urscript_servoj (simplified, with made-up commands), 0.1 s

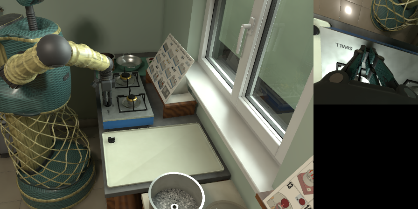R joints 128 29 56 138 -76 -58 68, 460 -37 118, 1 0 -100, -44 90 0, 11. Torso joints 556. Base. Camera 983 -1243 1006, -16 81 -57, 97 23 5
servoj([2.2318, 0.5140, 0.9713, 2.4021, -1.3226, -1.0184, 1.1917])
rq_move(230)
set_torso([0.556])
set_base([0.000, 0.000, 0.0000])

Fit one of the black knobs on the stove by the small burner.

servoj([2.2258, 0.5102, 0.9632, 2.4020, -1.3343, -1.0110, 1.1967])
rq_move(255)
